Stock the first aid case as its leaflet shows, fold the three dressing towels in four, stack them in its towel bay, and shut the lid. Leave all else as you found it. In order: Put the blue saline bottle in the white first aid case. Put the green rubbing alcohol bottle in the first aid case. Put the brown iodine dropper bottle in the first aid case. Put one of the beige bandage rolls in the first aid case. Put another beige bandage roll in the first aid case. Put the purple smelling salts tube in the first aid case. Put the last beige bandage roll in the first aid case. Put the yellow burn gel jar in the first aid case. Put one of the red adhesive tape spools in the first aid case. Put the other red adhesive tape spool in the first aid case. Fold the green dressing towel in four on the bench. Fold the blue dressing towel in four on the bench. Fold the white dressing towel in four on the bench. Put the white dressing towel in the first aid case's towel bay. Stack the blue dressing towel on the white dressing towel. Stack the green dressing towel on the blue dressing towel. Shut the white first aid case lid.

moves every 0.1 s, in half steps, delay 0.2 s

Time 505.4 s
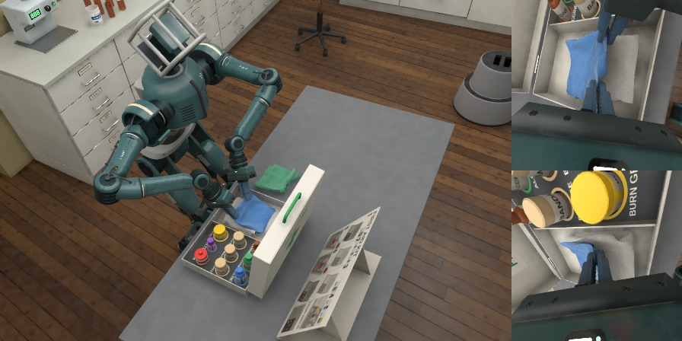C548 R454824488550586486423551538006e358756472 L464825507516576437425551542004e492758602

R487512505499502498500 L488512507
R487512505498500497500 L488510507499500498500
R488510507 L489510509
R489508504 L491508508
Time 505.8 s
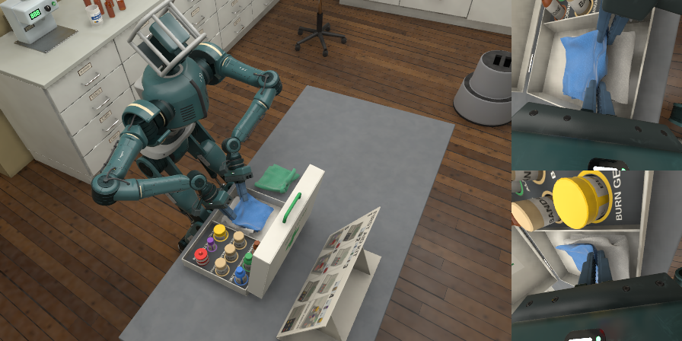C548 R452827490551585485424552538006e357757472 L461827508517575436425552541004e492760601

R490506503 L494506506
R492504502 L495504503
R496502500498502501500 L497502502
hold
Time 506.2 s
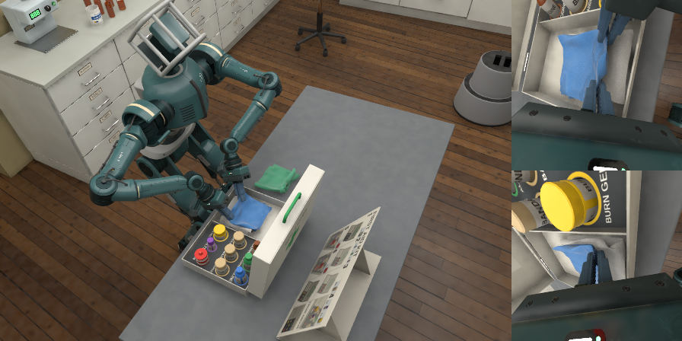C548 R450828491552584486424553537006e354759473 L459829509517575436426553541004e492761601

hold
hold
hold
R502500499500500500497 L501498502499500498509
hold
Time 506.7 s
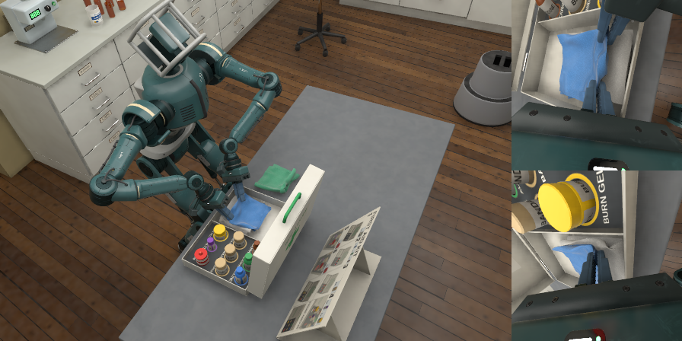C548 R449829491551584485424553537006e354759473 L459829509517575436426553541004e492761601

hold
R499498498
R499498498500500500505 L502500499500498500510
R502498499 L502498499500498500504
R503498498500500500511 L502498499
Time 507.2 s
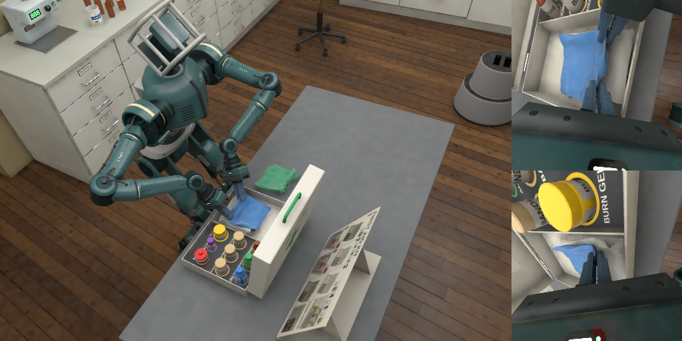C548 R450828491551584485424553537005e354759473 L459829509518574435426553541005e492761601

R503498498 L503498498500502500503
R503498501500500500515 L503498498500500500510
L502498499
hold
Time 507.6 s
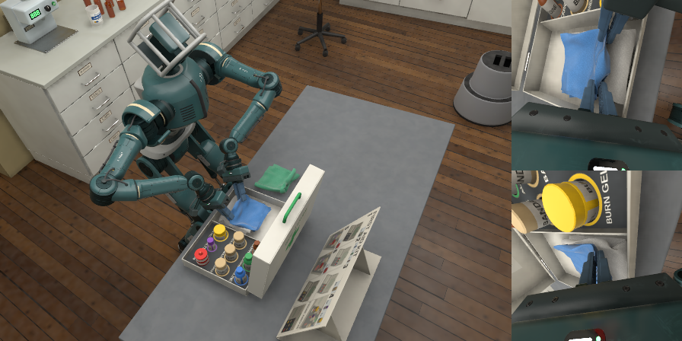C548 R450828490551584485424553537009e355758472 L460828509518574435426553541009e492761601

R502500499
hold
R500500500
hold
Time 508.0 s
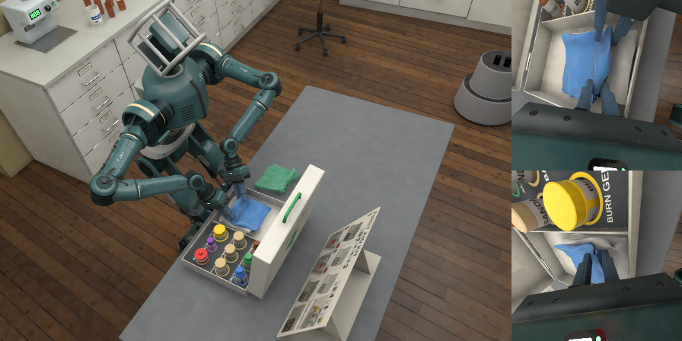C548 R450828490551584485424553537020e355758472 L460828509518574435426553540019e492761601

hold
R498496501 L499496503
R494490501 L500490507
R492482502 L499484510
R490478503 L496482514e503478505
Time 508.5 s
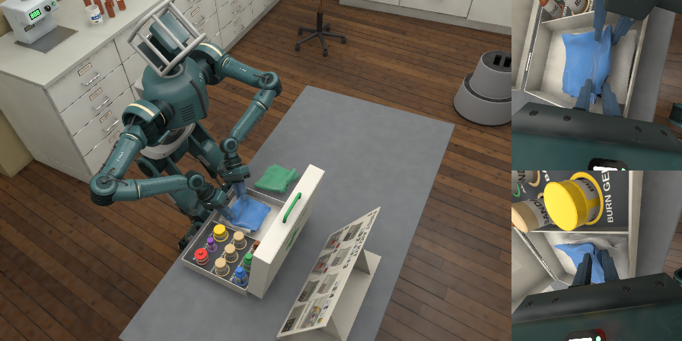C548 R450827491551585485424553538020e355758472 L460828509518574435426553540019e492761601

R488476502 L497478515e504474507
R486476503 L494478517e505480509
R483476507 L493476520e506484510
R487474510501498502503 L491476521501500502503e506488510
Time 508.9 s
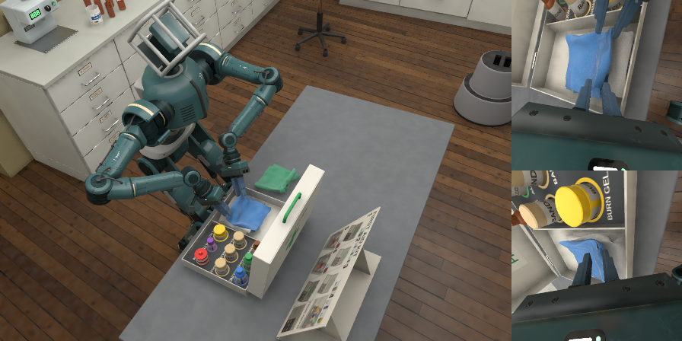C548 R448822491551584485424553537020e351758473 L459823512518574435426553540019e493757603

R498472513500494509503 L496472521502494508500e508486514
R512470514500488516500 L501470518502486515506
R525468516500482521500 L504466516503478521500
R536464519501480522506 L509464516502476524503
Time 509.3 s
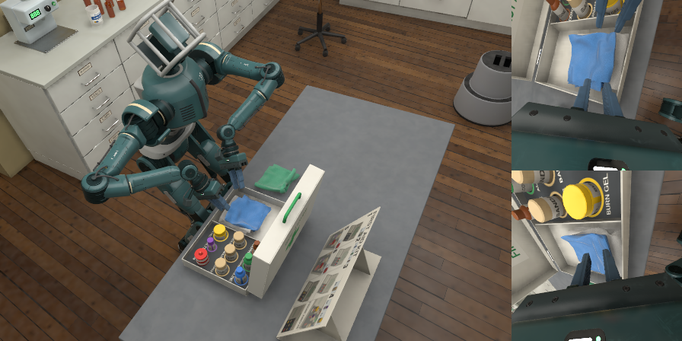C548 R446815494546588487419548534023e351756473 L458816517517576437420548537025e495753607

R539464519502478524500 L511462515502476524500
R540464518502478524500 L513464515502474524500
R540472518500476521500 L512472514500472521500
R540480518500472516503 L515482514500470516503
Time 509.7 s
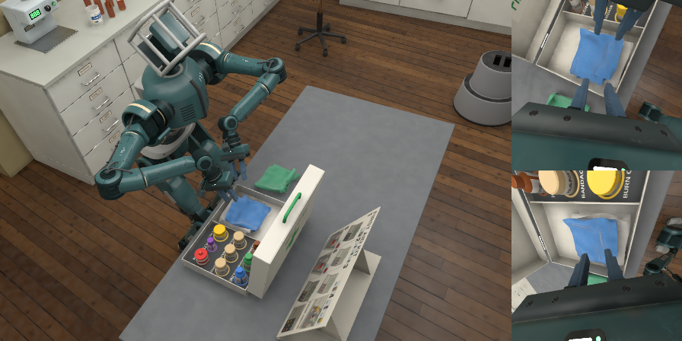C548 R454808498531595494407532520029e368748471 L460808521514580441407532520028e498751611

R543490519500468512500 L517490513500468512500
R546498520500466507500 L516494512498466508500
R546500520499466505500 L516496512500464507500e497494495
R546500520499464505500 L517498513500464507500e498494497
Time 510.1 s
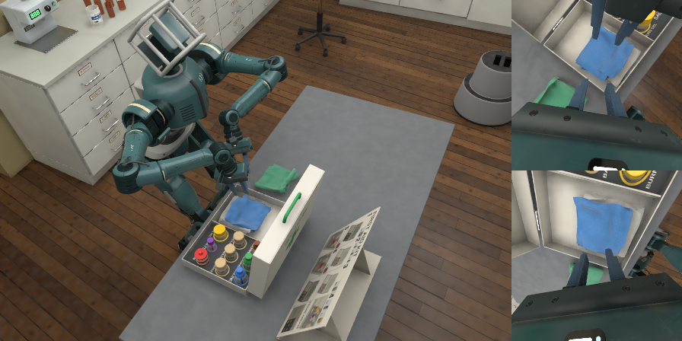C548 R464805502522598500403522497032e382744472 L464805524520581445403522497031e498751613

R546500520500464507500 L520500514500466507500e499498498
R546500520500466507503 L520502514500466507503
R544500521499466505500 L517504513499464505500
R543502519499466505500 L514506513499464505500
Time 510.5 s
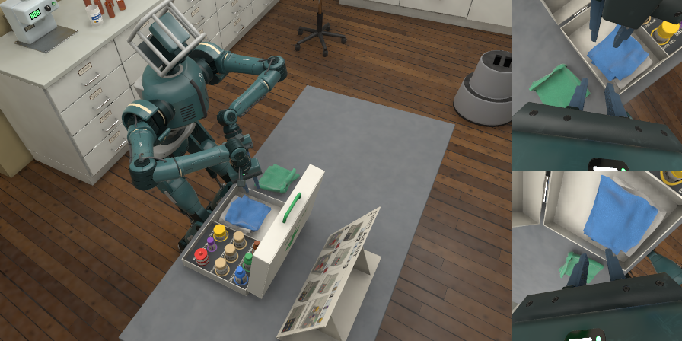C548 R474805506516599504406516470033e396743475 L468805527530582451406516470033e498751612

R542504522499464505500 L516506512499466505500
R541510523498464504500 L516510512497466506500
R537516525497466502500 L516514512497464506500
R533522525497466502500 L515516510498464504500
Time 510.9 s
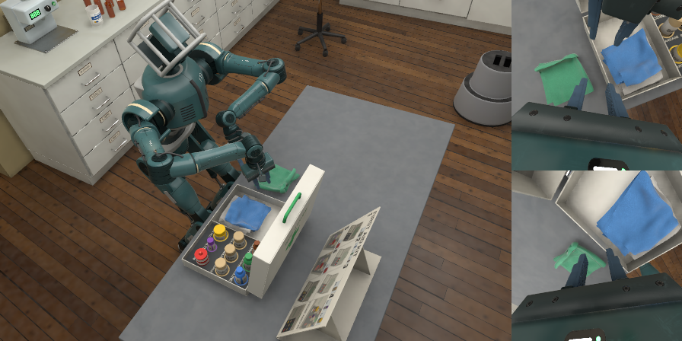C548 R484806511510599507417512446035e408744480 L471807530538583459417512446034e497752610

R532522528497464502500 L512520509497466502500
R530524529495464503500 L512522509497466502500
R529522527497466502500 L512522509498466504500
R528522525498470504500 L509522508498468504500
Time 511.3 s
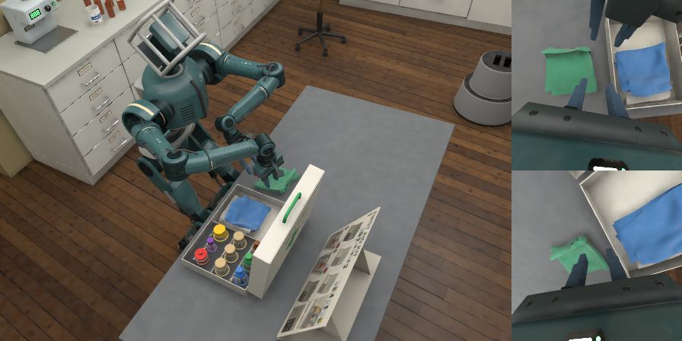C548 R491811517506600506435508425035e418747486 L474811532546583469434508425034e496756607

R523518519497476502500 L507518505498474504500
R516512516498482501500 L507512505498482501500
R508506507500490500500 L502506503500490500500
L500502500
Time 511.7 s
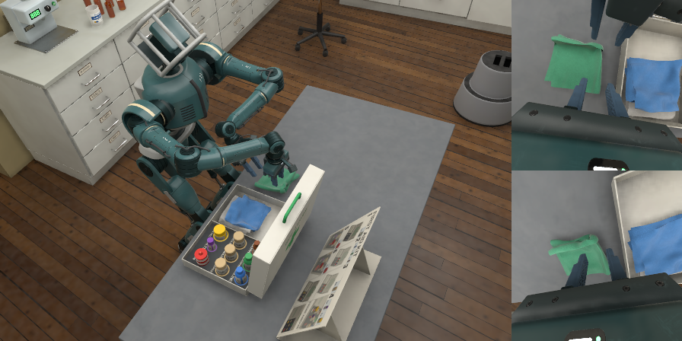C548 R496815522502600505450505413035e425750491 L476815533550584477450505413034e494759605

R500500500
hold
R500500500 L500502500
R498508501 L499508498
R494516501501498502503 L500518496500500500503
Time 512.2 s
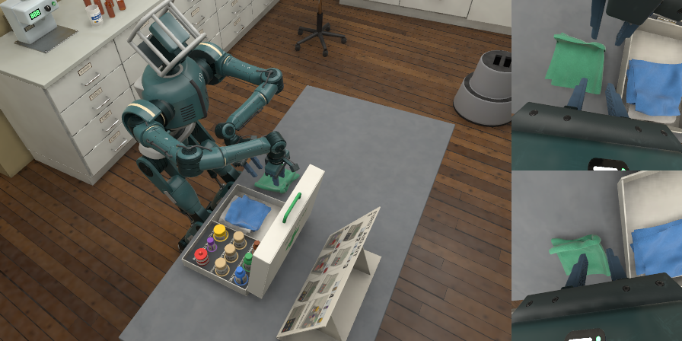C548 R496815522502600505452505413035e425750491 L476815533550584478452506413034e494759605

R492526502502498503500 L500526493500498500500
R491534505504498502500 L501534490502498499505
R490540506504498502500 L503538489502498499500
R489538504505498504500 L501538490502498499500
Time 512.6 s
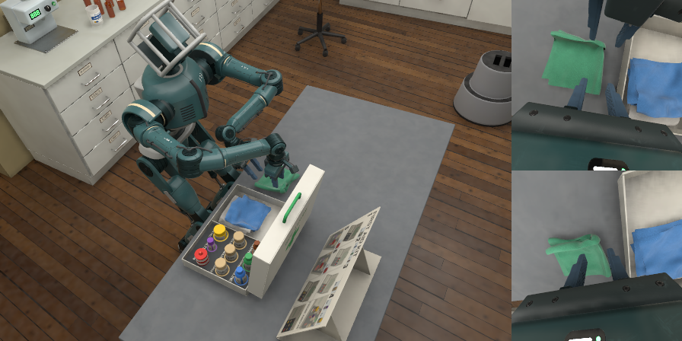C548 R495819523501600506452506412038e425753491 L476820532550584478453506412034e493762603

R493530504 L500530493
R498520501500500500503 L501522497e494506494
R498516501 L499516498e499500498
R498516501e504504502 L499514498
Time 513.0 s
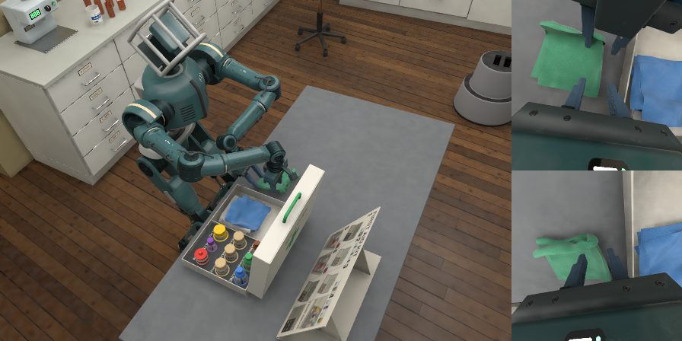C548 R493827524499600508453507412038e425756491 L476827530551584480454507412039e491766601

R500516500 L500514500
R503510501 L502512499
R498516501 L500514500
R499516498 L500514500
